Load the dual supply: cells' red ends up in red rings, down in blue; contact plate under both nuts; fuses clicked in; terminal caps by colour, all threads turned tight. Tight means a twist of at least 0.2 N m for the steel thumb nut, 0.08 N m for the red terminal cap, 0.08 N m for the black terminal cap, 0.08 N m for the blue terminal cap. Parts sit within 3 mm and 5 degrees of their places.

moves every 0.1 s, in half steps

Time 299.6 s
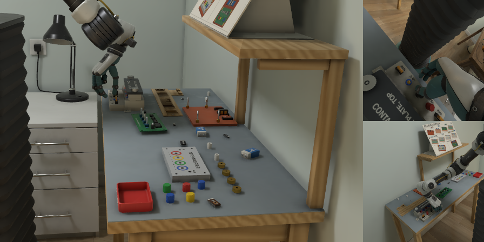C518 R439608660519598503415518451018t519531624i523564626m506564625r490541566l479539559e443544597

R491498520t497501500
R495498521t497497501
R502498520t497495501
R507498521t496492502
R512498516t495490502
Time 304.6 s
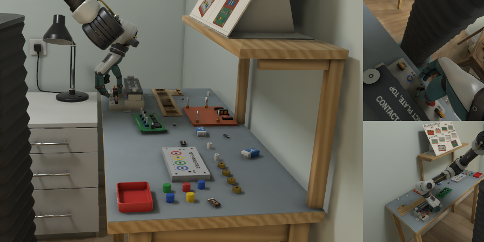C518 R441609661519598503415518451031t515517626i523564626m506564625r490541566l479539559e444544597

R483496494t503513498
R484496504t501512498
R487498512t499508498
R491498520t498503499
R495498521t497499500
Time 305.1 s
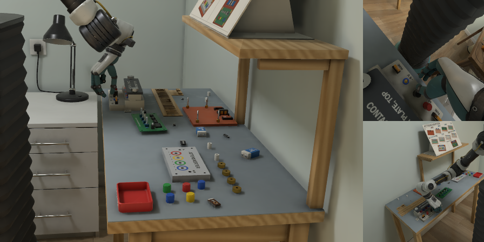C518 R438608662518598503415517451015t519534623i523564626m506564625r490541566l479539559e441546598

R501498521t495496501
R507498521t495493502
R512498516t494491503
R515500507t496489503
R523498500t499488503
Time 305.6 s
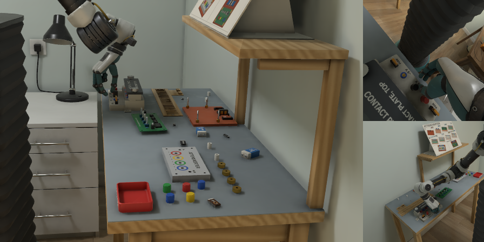C518 R439608666518598503415517451015t511534624i523564626m506564625r490541566l479539559e439548602

R533494499t502490502
R528492498t504492501
R513494499t504499500
Rt502504499
Rt502505499
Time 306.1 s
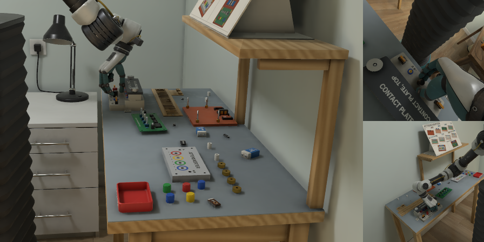C518 R444608665518598503415517451023t514525625i523564626m506564625r490541566l479539559e442545603

R497496500t501504499
hold
Rt500505500i500494500m500495500
hold
Rt500504500i500493500m500495500
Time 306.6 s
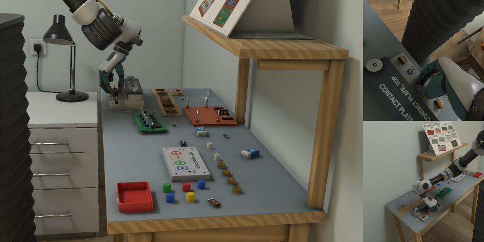C518 R444608665518598503415518451012t515532625i524559626m506560626r490541566l479539559e442545603

Rt500499500i500493500
Rt500502499i500498499
Rt501513496i499495497m499494497r500500499l500500499
Rt502522493i498492496m499491495r500500497l500500497
Rt502519494
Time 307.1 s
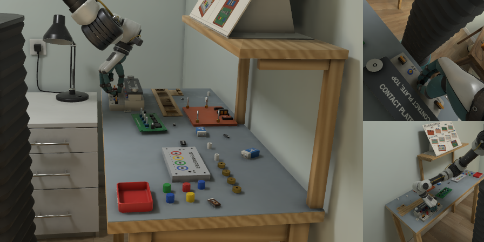C518 R444608665518598503415517451009t515534624i524556625m506559625r490541564l479539558e442545603

R497496500503508500500r500500497l501500497
R497498500508540500500m500490495r500500497l501501498
R494498500514572500500t502518493l501501498
R494496500517586503500t502520493i498492497r500500497l500500498
R496496501517586503500t504522492i498491497m499488495l500500498
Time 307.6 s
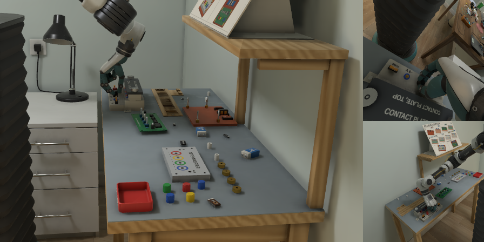C518 R444608665519598503402519499008t513534624i523554625m507559625r490541560l479540554e453533594

R497498503517584503500t505524491m499487494r500501497l500500498
R499498504517584500500t507521493i499495498m499488495l500501498
R500496506517576500500t508523491i498494497m499486493
R500496506516566502500t510524490m499484493r499501498l500501499
R500498506514562503500i498493497m499484492l500501499
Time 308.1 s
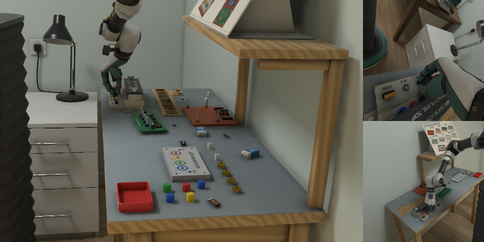C518 R444608665519598503423513562006t512536623i523553624m506560626r490542557l478541552e464511587

R498496507510548502500r500501499
R498496507506526500500t509523491r500501499
hold
Rt502521492m499482491
hold
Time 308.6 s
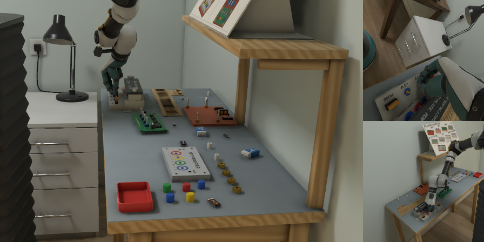C518 R444608665518598502434510574001t520539623i523551623m504560626r490543556l478542551e462512583

Rt499511496i499497499m500490496
R501494507501496499500t500501500i501500500m501499500
R504496507499486499500t500498500i500502500m501503500
R504496507494466497500t501497500i500504500m501504500
R503498506490452496500t500496499i500504500m501504499
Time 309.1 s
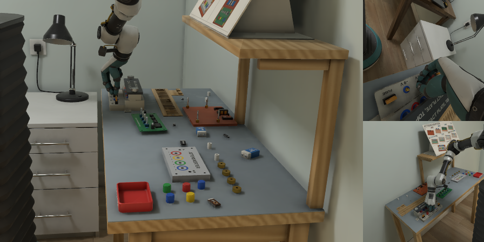C518 R444608665519598503423513563008t520536623i524555624m505563626r490543556l478542551e463510585

R501496507490444496500i500503500m501503500
R500496506487434498500t499499500m500501500
R499496504486424500500i499501500
R496496504484416498500
R496498504484414498500
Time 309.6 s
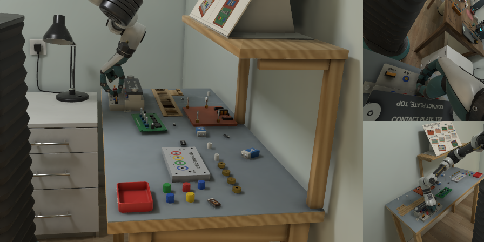C518 R444608665519598504402519503013t519534623i523559624m505565626r490543556l478542551e457525591

R496496504484424498500i500498499
R494496503489454500500
Ri500498499
Rt500501499
Ri500498500
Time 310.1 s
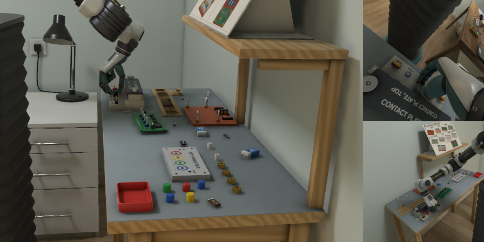C518 R444608665519598503405519476013t520533623i523557623m505565626r490543556l478542551e449538597

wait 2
R496496504
hold
Rt499502499
R496498501t499503499i499499499
hold
Rt495498501i500503501m501497499r500498505l500498504
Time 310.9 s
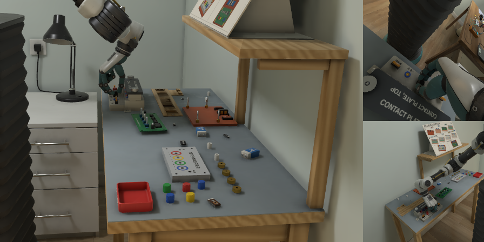C518 R444608665519598503405519476013t520532623i523557624m505565626r490543556l478542551e449538597

Rt494496502i500505502m501494500r500497510l501497509
hold
Rm500495500
Rt500499500m500494500
Rm500494500
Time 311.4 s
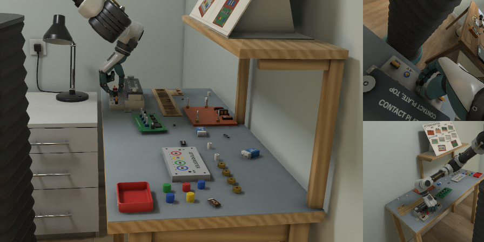C518 R444608666519598503405519475016t515528625i523562625m506557626r490540566l479539560e449539597

Rm500494500
Rt501509498i500497499m500497498l500500499
Rt502520495i499492498m499492495r500501498l500500498
Rt502526491i499488496m499489493r500500497l501500497
Rt501519494i499493498m499490494r500500497
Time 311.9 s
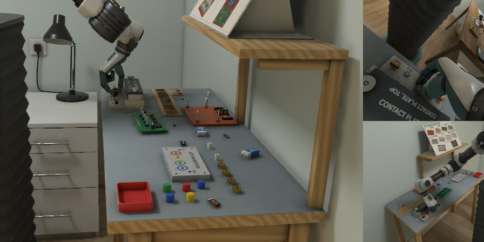C518 R444608666519598503405519475009t515532624i523557624m506555626r490540564l479539558e449539597

R497498500506524500500m500489494r500500497l501501497
R497498500511558500500i499495498r500500497
R499496499516580502500m499490495r500500497l500500498
R500496500517588503500t503521493i499494498m498488494r500500497l500500498
R500498500516584502500t506524491i498493497m498485492l500501498
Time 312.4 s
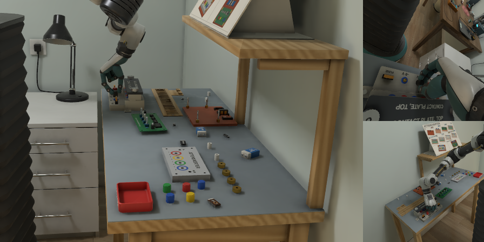C518 R444608666519598503405518525007t511534624i524557624m505555625r490540560l479539554e459522589

R497498500514572500500t508524490i498491496r500501498l500501498
R496496501513564502500t510523491r500501498l500501498
R497496503513560502500t512523491m500486492
R497496503513560502500
R494496503513560502500t513522491m502488494r499501499l500501499
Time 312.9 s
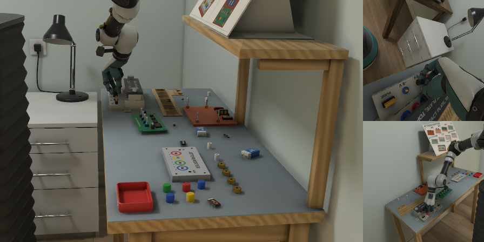C518 R444608665519598502431512571003t509536623i524556624m502552624r490541557l478541552e462513582

R494494503513554502500t509522491m503493496
R494494503508534500500
R492496500t509520492m500491495r500502499
hold
hold
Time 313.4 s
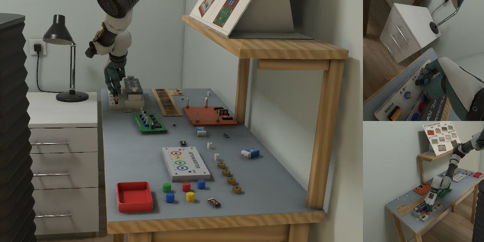C518 R445608666519598503455506589002t507538622i524557624m505552624r490543556l478542551e458518575

Rt508514495i498493497m500494496
Rt502504499i499498499m500498499r500499500
Rt500499500i500501500m500501500
Rt500497500i500504500m500503500
Rt501496500i500505501m500504500
Ri500504500
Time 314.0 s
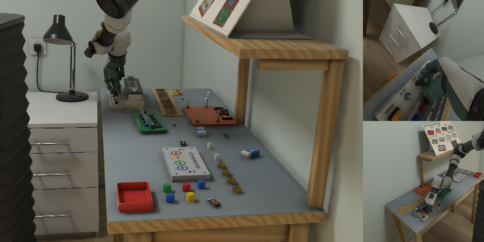C518 R444608666519598503456505589011t505533622i524561624m505557625r490542556l478542551e457518575

Ri500499500
hold
Rm499500499
R499492501t501500500
R499484501
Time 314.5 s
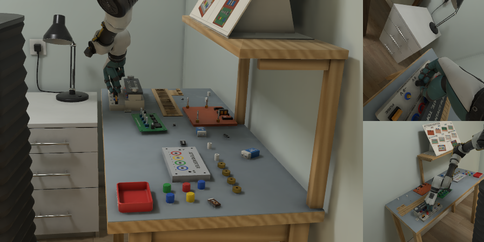C518 R444607666519598503456505590012t506532622i524560624m504558624r490542556l478542551e458518575

R494474503500502500500
R482470501500506500500t502500500i500501500m501504500r500499502l500499501
R458472496500510500500t505499501i500503501m502505501r500499503l501498505
R439478489500516500500t506498502m502505501r500499507l500499504
R440488478500522500500t505498502i500503501r500499506l501498504
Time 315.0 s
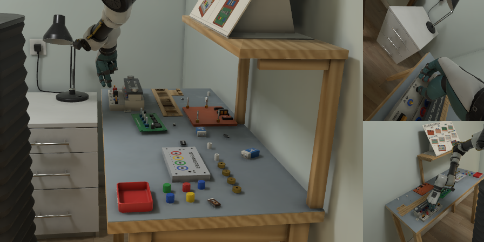C518 R435601664519598502464505593017t512530624i524562625m506563625r490541561l478540555e459514575

R450496465499524501500t503499501r500499503l501499504
R477502459500522503500t502500500r500500502l501499504
R499506462500518503500r500500502
R508506473500512503500t501500500r500500502
R507502487500508503500r500500502
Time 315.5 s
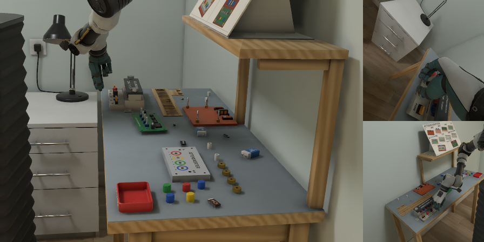C518 R432602655517599499480504598018t515530624i524563625m506563625r490540565l479539559e453517565

hold
hold
hold
hold
hold
hold
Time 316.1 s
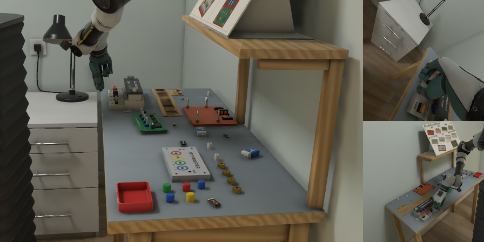C518 R432602654516599499481504598018t515530624i524563625m506563625r490540566l479539559e455515566

R499502504
hold
hold
hold
B499500497
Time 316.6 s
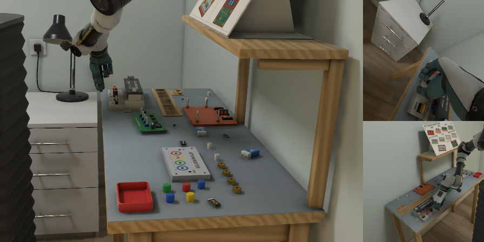C518 R432602654516599499481504598018t515530624i524563625m506563625r490540566l479539559e454516565

B495499488
B490497475
B484496462
B480495451
B476494441
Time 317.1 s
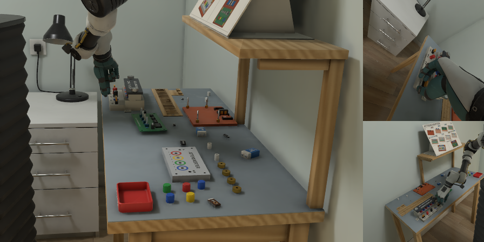C518 R440603636516599497493505600018t515530624i524563625m506563625r490540566l479539559e452516548

B473493433
B470493427
B468493423
B467493421
B467493419
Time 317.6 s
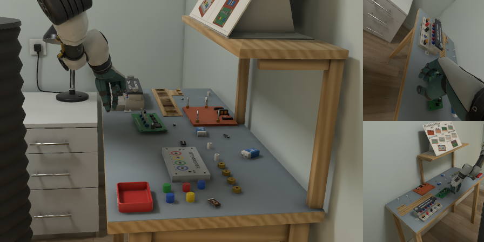C518 R449602590514599493520504598018t515530624i524563625m506563625r490540566l479539559e437516504

B469493422
B471493428
B473494435
B476494442
B481495452
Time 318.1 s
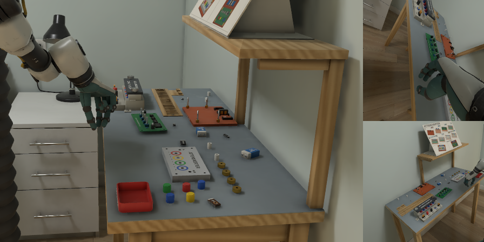C518 R447602553512599490542504591018t515530624i524563625m506563625r490540566l479539559e413516468

B486496464
B490498476
B495499488
R500500506
hold
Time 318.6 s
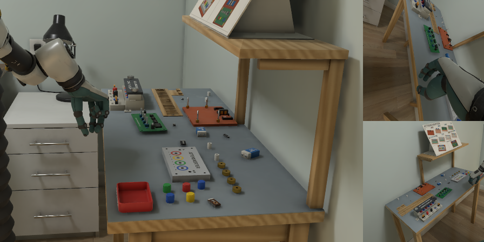C518 R444602540512599489549504587018t515530624i524563625m506563625r490540566l479539559e404516458

hold
hold
hold
R507502502t500498500i500502500m500503500
R521508499500502503500
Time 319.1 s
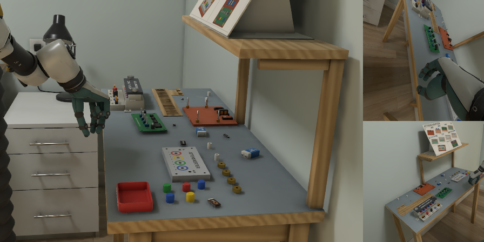C518 R445603540511599489549504587020t515529624i524564625m506565625r490540566l479539559e404516458

R544514491500514506500
R567518480500528508500
R584516469501544510500
R594512459501554510500
R597506451501558507500
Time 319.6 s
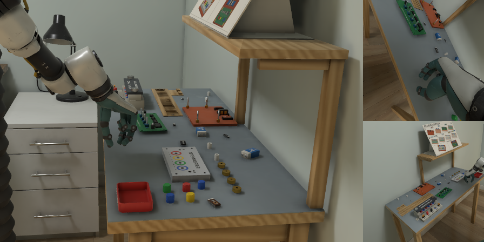C518 R462607533500599488571508570023t515528624i524565625m506566625r490540566l479539559e414513462

R594502445500558503500
R593496441500556500500
R593492438501556499500
R589490437503556497500
R589490434501556496500
